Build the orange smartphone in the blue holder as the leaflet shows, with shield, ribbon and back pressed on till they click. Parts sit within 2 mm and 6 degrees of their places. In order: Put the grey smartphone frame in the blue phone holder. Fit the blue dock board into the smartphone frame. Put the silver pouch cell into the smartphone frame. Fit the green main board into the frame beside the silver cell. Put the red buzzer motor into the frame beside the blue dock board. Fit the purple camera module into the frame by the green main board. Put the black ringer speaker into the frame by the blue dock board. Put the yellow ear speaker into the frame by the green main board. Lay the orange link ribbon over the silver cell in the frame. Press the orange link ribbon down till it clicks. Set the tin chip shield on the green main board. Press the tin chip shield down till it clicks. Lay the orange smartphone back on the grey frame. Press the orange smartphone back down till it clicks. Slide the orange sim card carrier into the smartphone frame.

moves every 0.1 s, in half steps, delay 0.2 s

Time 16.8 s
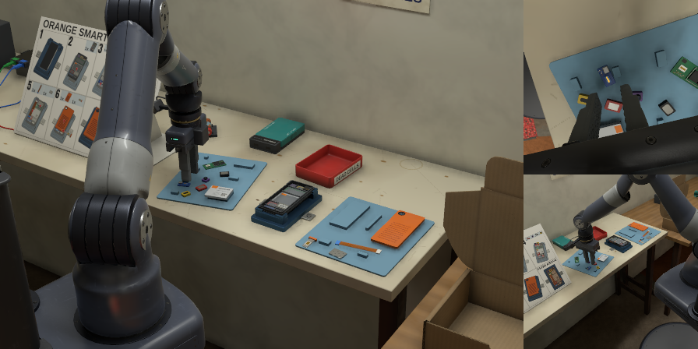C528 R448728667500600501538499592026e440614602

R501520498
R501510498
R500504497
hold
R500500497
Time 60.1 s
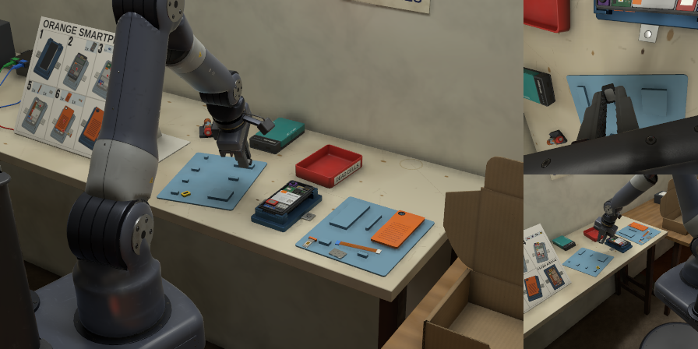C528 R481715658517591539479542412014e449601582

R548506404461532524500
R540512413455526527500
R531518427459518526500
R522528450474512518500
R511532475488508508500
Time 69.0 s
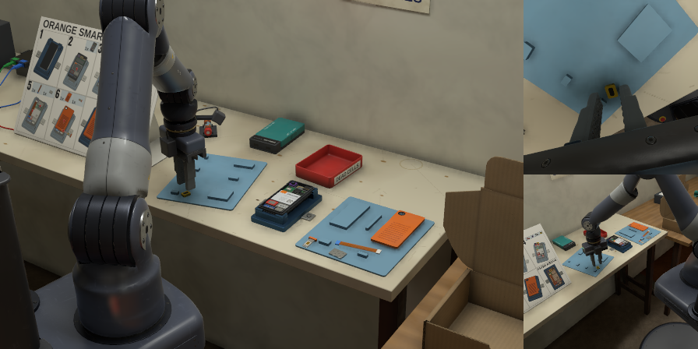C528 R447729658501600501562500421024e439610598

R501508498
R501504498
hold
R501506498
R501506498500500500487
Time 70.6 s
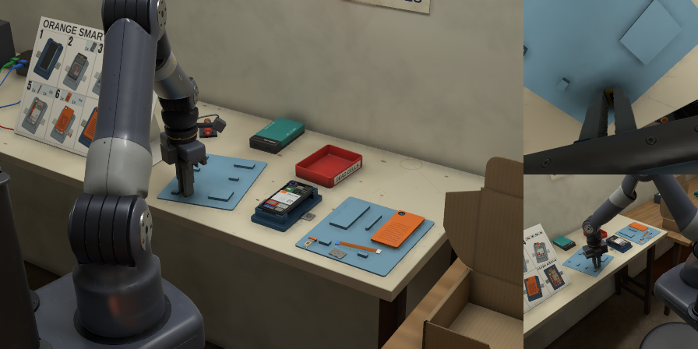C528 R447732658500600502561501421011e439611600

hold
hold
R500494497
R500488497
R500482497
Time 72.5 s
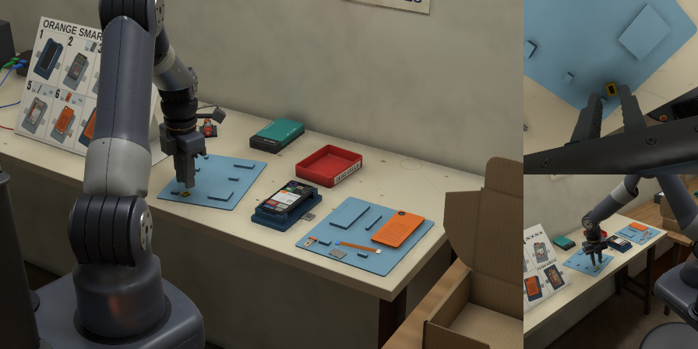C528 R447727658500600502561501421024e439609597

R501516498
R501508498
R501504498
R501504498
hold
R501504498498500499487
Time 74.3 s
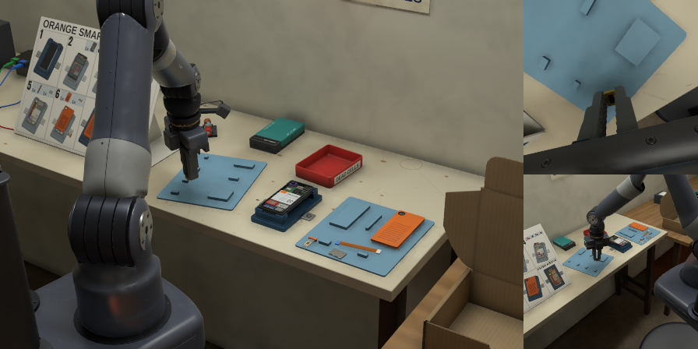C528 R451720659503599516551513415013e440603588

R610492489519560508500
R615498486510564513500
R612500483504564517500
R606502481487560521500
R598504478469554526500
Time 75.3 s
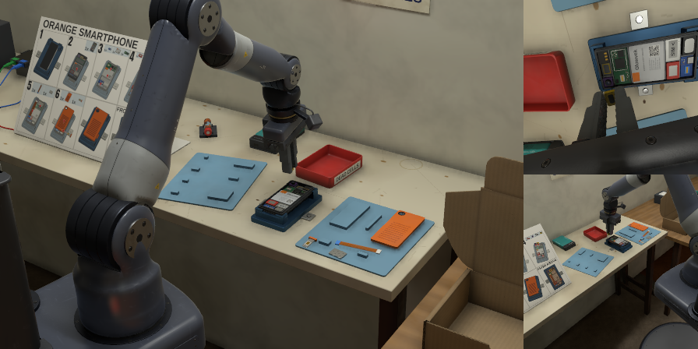C528 R506717652506600508451510413013e464610589

R503516497
R501506498
hold
hold
hold
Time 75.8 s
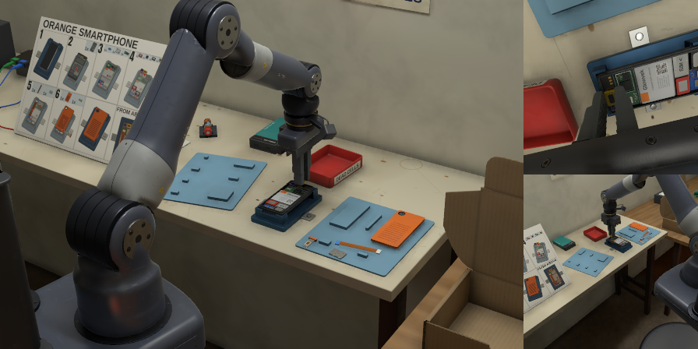C528 R510723651501600501444501417013e469616593

hold
R497502497
R497506497
R497506497
R500504497
hold
R501502498
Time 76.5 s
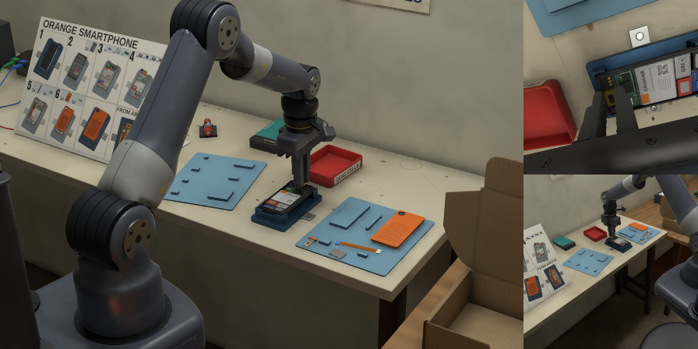C528 R510724651501600501444501417013e469616593

hold
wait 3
R498498499
hold
hold
hold
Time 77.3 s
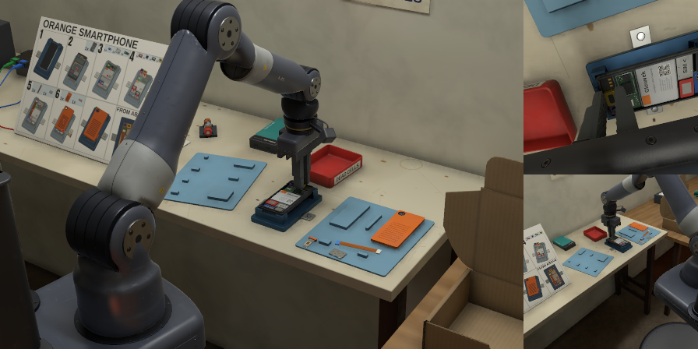C528 R510725651501600501444501417013e469617593

R500498497501500498506
hold
R500498497500500500500
hold
hold
hold
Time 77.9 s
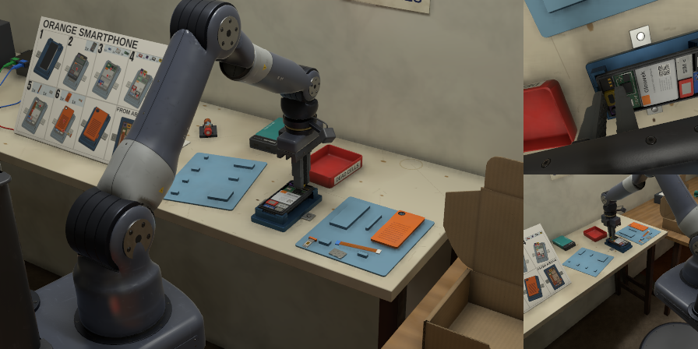C528 R510725651502600501444502417013e469617593

R498488499
R498470499500502500500
R509456487511512494500
R526452467527528484500
R540460447539542476540
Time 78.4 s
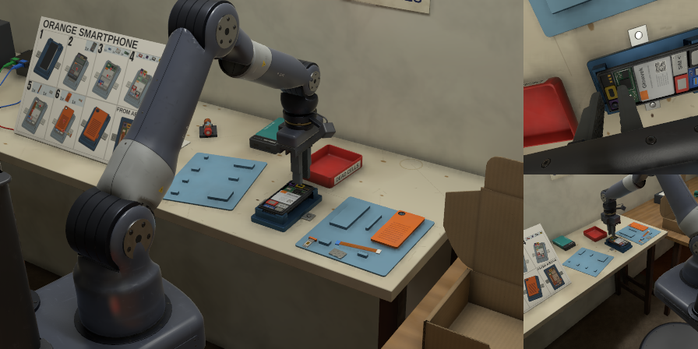C528 R510721651502600502443503418019e469615592

R548476441548550472540
R550486432544558480540
R550492424530564496540
R550498417519570508540
R549500415517570514540
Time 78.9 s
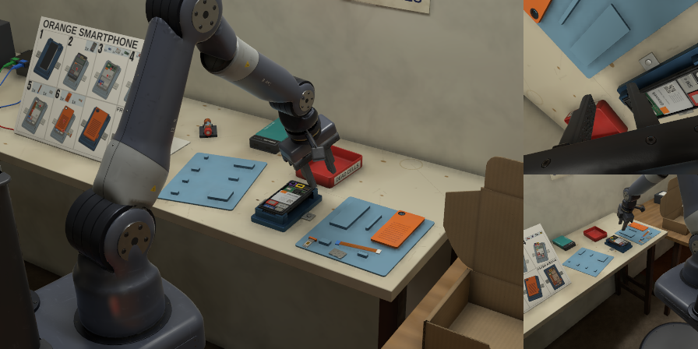C528 R522713635528591530418539459045e463602574

R545504414507568522540
R538508419491562535534
R531520424481556544500
R523532433475548547500
R515540452477534539500
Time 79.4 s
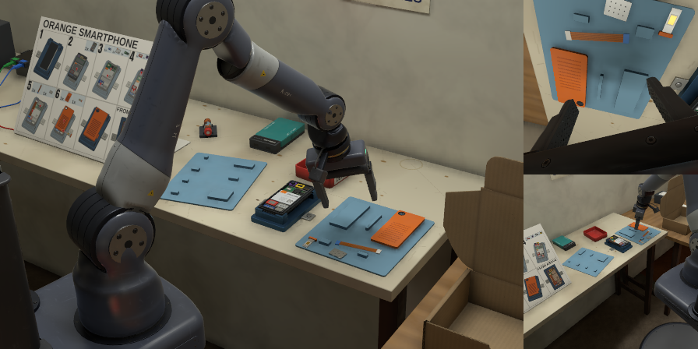C528 R534715613523596516404520519090e468601567

R507544474486522522500
R501538490495512509500
R498522496
R500510497500500500500
hold
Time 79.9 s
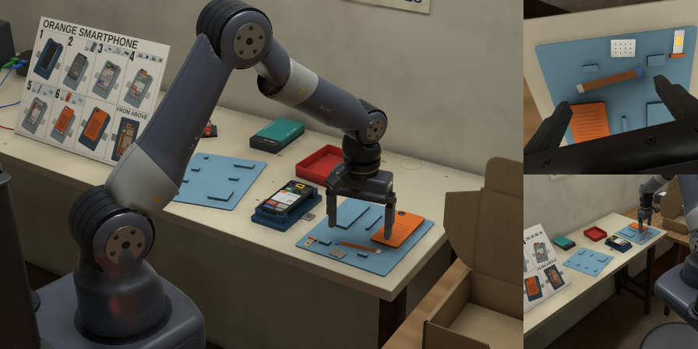C528 R537726604500600501409500541101e482610570

hold
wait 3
R498510499498500499500
R497520497
R497524497
R498524499
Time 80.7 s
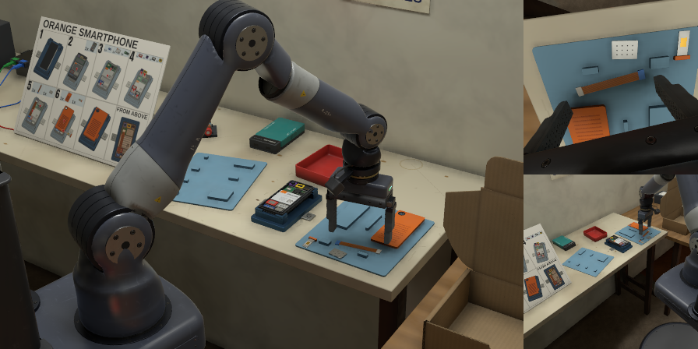C528 R537728604501600500409501541101e483611571

R498518499
R498510499
R500504497500500497500
hold
R500500500500500500500
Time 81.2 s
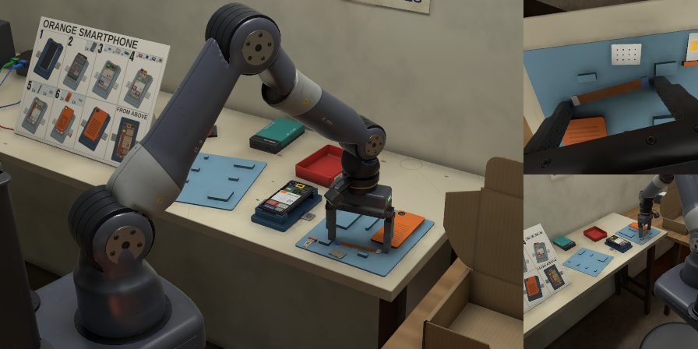C528 R537733603501600500409501541101e485614572

hold
R498500499500500500489
hold
hold
hold
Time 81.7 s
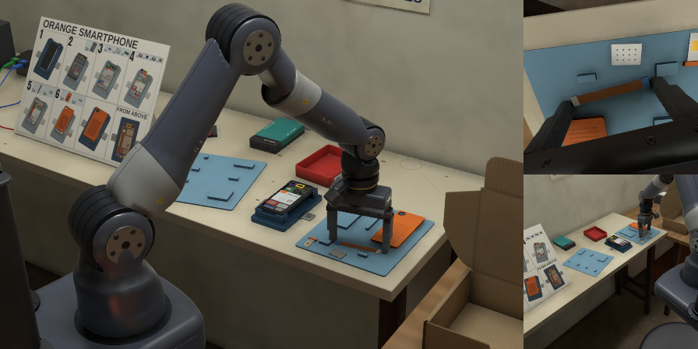C528 R537733604501600500409501541093e485614572

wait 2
R500480500
R499458502503496497500
R491440511510480482500
R481432526519464466500
R467440545523454454500
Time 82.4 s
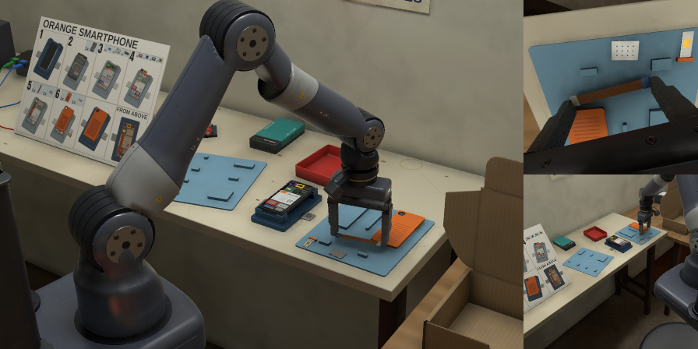C528 R537728604504600501408503538091e483612571

R453460557522446453500
R440480564509438465500
R431492568495432478500
R429498568489430485500
R427500566485430490500
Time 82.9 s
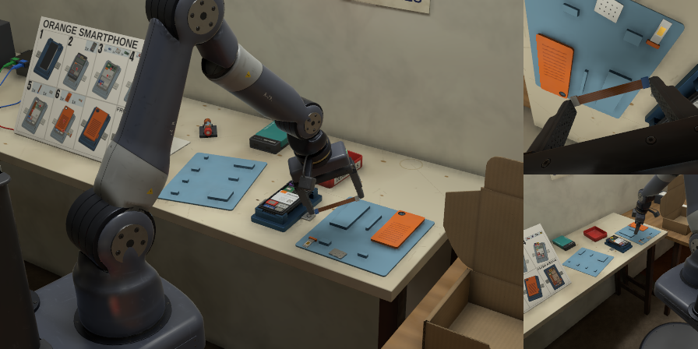C528 R525716619532591526407535492091e464599567

R425502560475434502500
R427504554463440516500
R430508548456448523500
R436516540457458526500
R455526527472470518500
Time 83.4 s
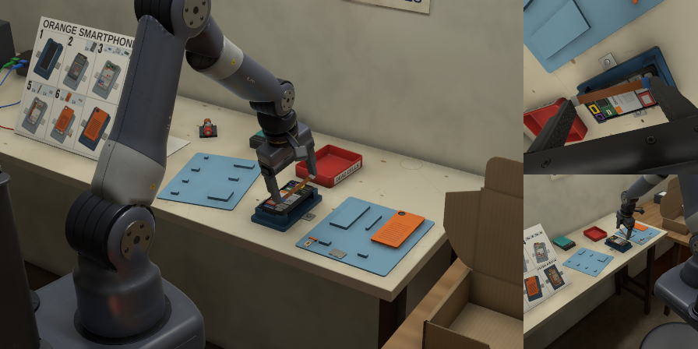C528 R505717636515597518430523432091e459600575

R476532516487482510500
R489526504
R497516500
R501504498502500501500
hold
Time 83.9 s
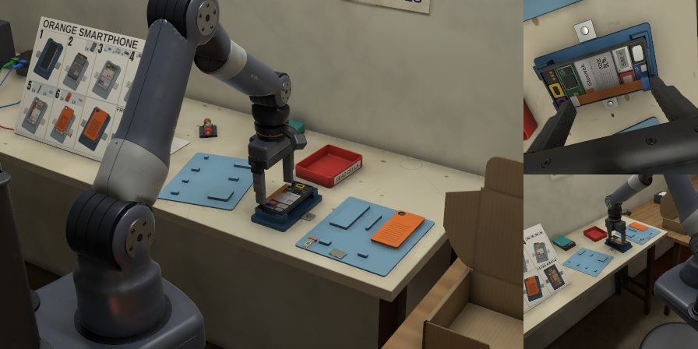C528 R496724641502600500444501417091e461608587

hold
R500500497
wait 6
R500502497
hold
hold
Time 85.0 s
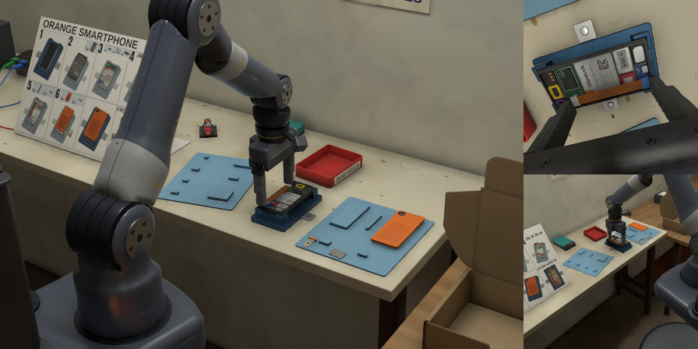C528 R496725641502600501444501417091e462608588

hold
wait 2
R500498500500500500504
hold
R500498497
R500496497
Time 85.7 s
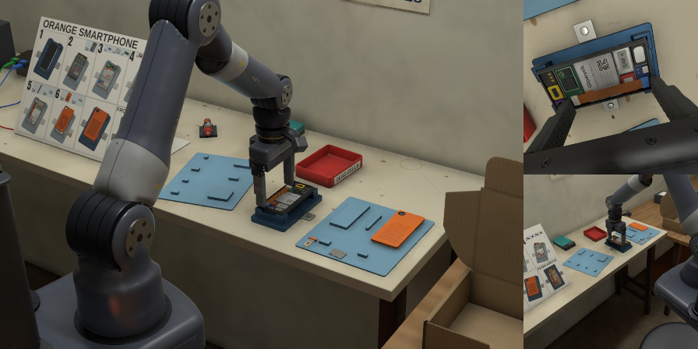C528 R496725641502600501444501417095e462609588

R503494497500500500479
R505496494
R507498492
R508498494502500501500
R507500495
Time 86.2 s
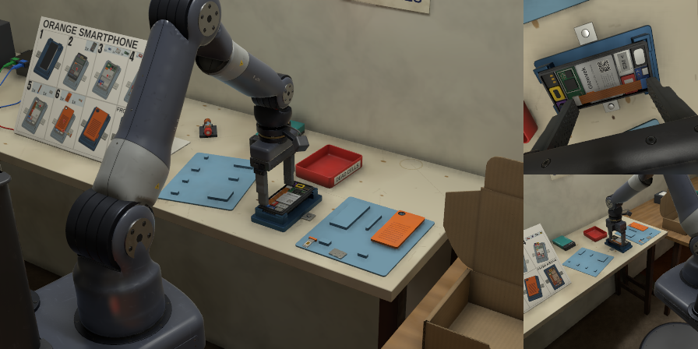C528 R497724641502600500444501417080e462608588

R504504495
R500506497
R500508497
R500510497
R500514497
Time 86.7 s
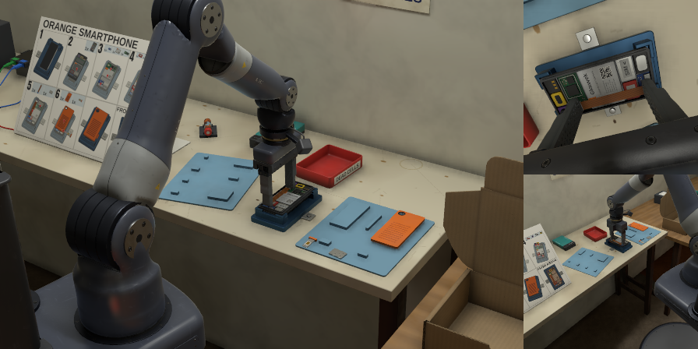C528 R498725640501600501444501417074e463609587

R500518497
R500524497
R500528497
R500530497
hold
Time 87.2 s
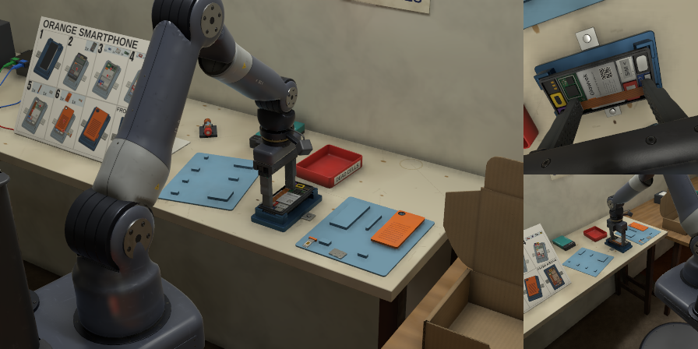C528 R498726640501600501444501417074e463609588

hold
R500526497
R500518497
R500510497
R500504497
R500502497
hold
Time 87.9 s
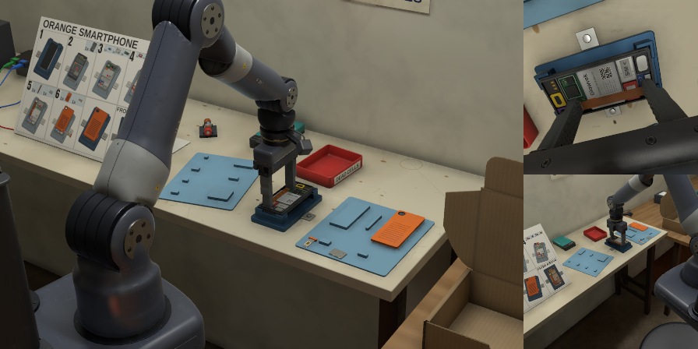C528 R498726640501600501444501417074e463609588

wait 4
R500498497
R500490497
R500476497
R504464495503500497500
R518454479517502486500
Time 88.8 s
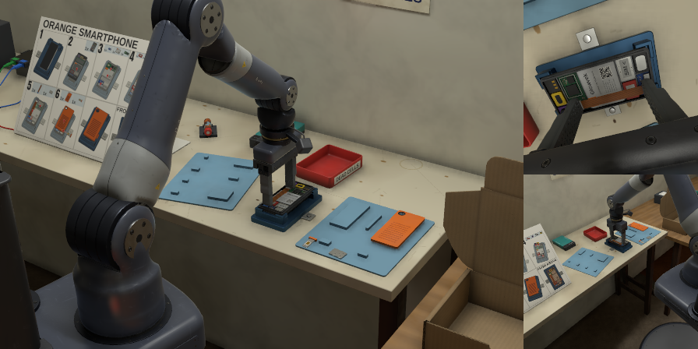C528 R498724640501600501444501417074e463609587

R537454458532504475460
R552466437539504467460
R564482423536504465463
R568492408519506474500
R565498403501508490500
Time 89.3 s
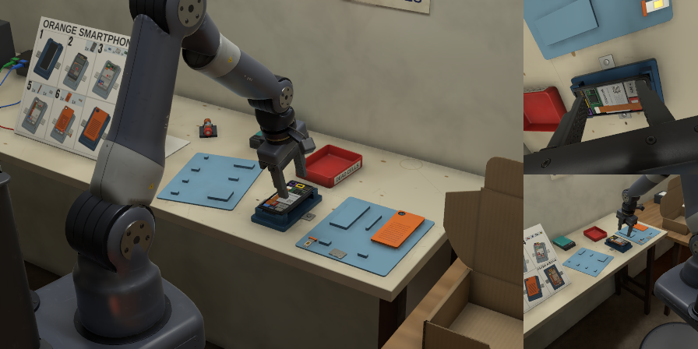C528 R507714630521595524446532422055e457599572

R562506397484508507500
R552514405472508523500
R539530420467506535500
R527542438467504538500
R513544464479502527500
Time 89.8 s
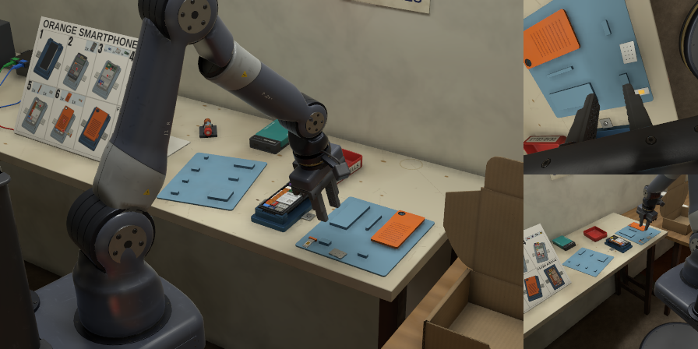C528 R524716604519597514440523424031e462597562

R503540484491502513500
R498530496496500505500
R500516500
R500506500
hold
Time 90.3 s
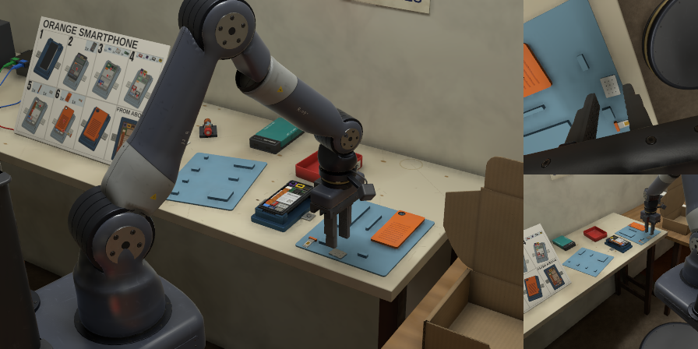C528 R526726597502600500437501423031e476605566

hold
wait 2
R498508499
R498520499
R498524499
R501522498
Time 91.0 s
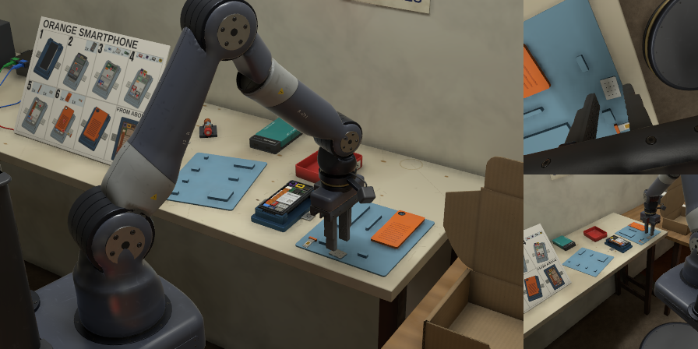C528 R526728597502600500437501423031e477605567

R501516498
R500510500
R500504500
R498502499
hold
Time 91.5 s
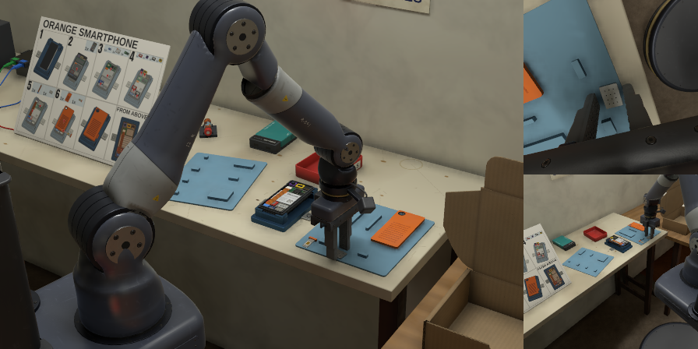C528 R526733597502600500437501423031e480608569

R498500499500500500487
hold
hold
hold
hold
hold
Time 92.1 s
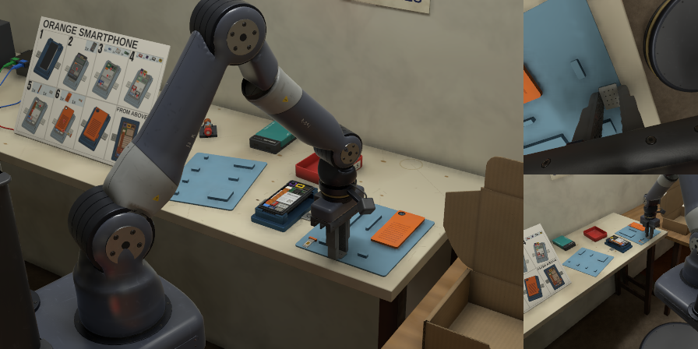C528 R526733597502600500437501423021e480608569

R498482499500500500497
R499460502503500497500
R498440517513500482500
R497430537524498466500
R488440566531496458500
R478460590533494462500
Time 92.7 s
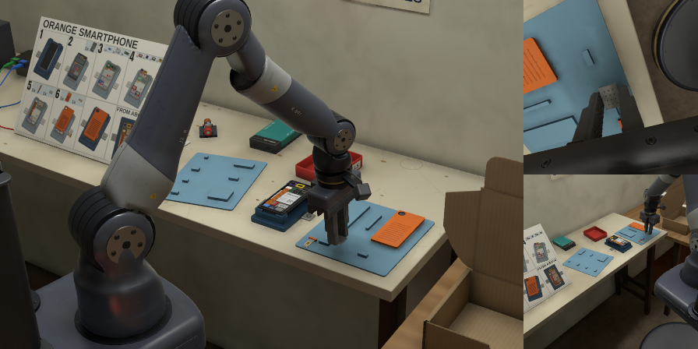C528 R526724600511599507438512423020e474604566

R467480606524494481500
R459492615511492499500
R457502608494492516500
R455506598479494527500
R459510581466496534500
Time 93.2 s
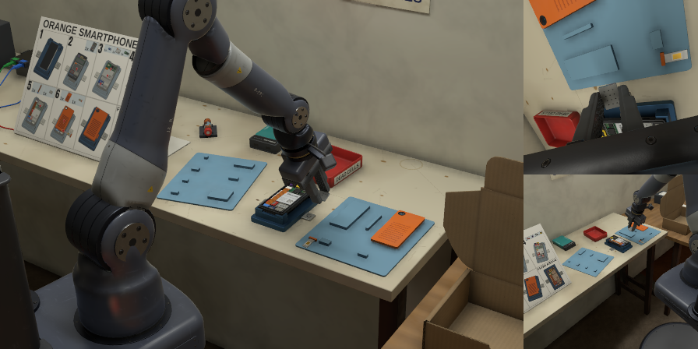C528 R518716627528592527446538424020e462598568

R464516567463496534500
R475526542474498525500
R487530521487498512500
R495524506
R497514500500500500500
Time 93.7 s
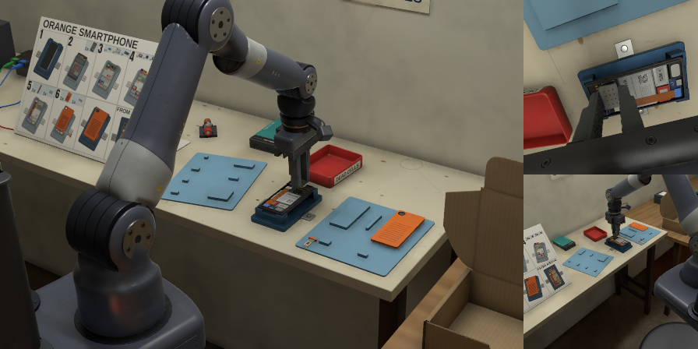C528 R509721645503600501443503418020e467611588

R500506497
hold
hold
hold
hold
R500500497
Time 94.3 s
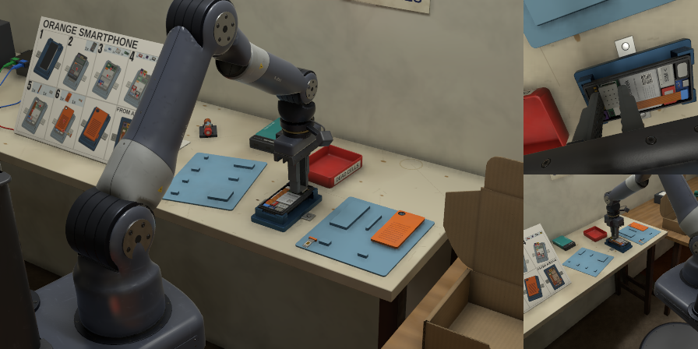C528 R509724646502600500444502417020e468614591

R500502497
R500504497
R500504497498500499500
R500502497
R500500497500500500500
R500500497
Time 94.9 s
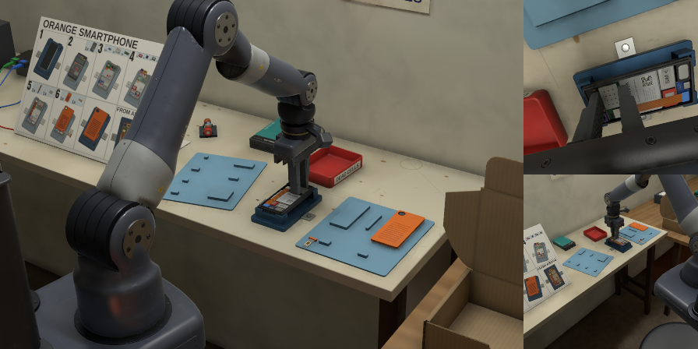C528 R509725645503600500444501417020e468614591

hold
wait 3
R500498497500500500505
hold
hold
hold
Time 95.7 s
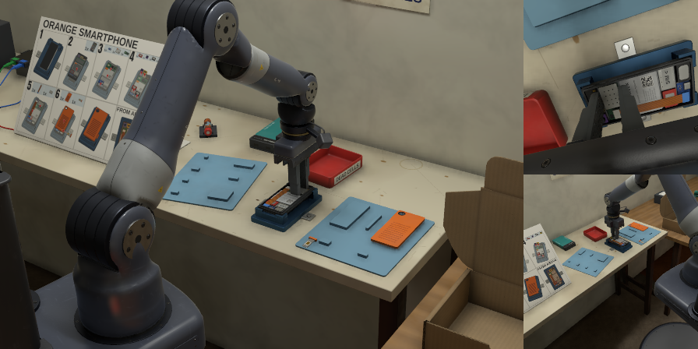C528 R509726645502600500444501417025e468614591

R498496499
R498494499
R498494499500500500474
R500496497502500501500
hold
R500498497502498501500
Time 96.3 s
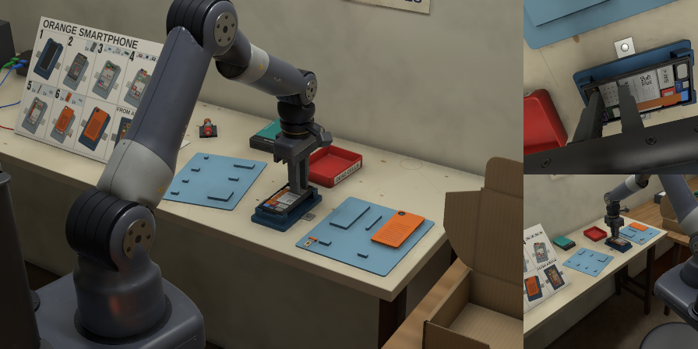C528 R508725645502600500444501417016e468614591

R498500499
R498502499
R498506499
R500508497
R500510497
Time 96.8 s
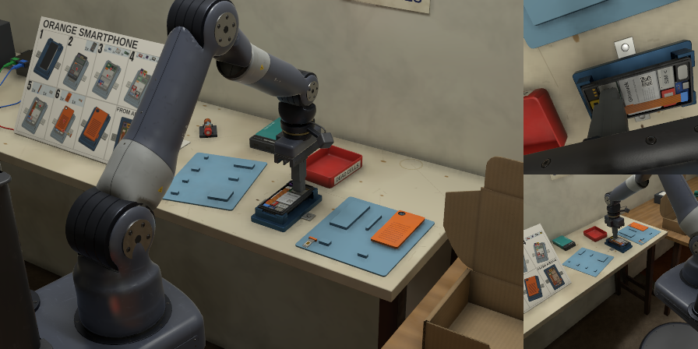C528 R508725645501600501444501417000e468614591

R500514497
R500520497
R500526497
R500530497
R500530497
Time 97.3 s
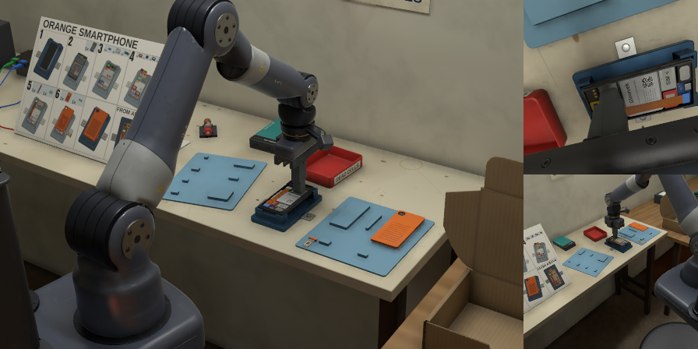C528 R508726645502600501444502417000e469614591

hold
R500532497
R500526497
R500518497
R500510497
R500504497
R500502497
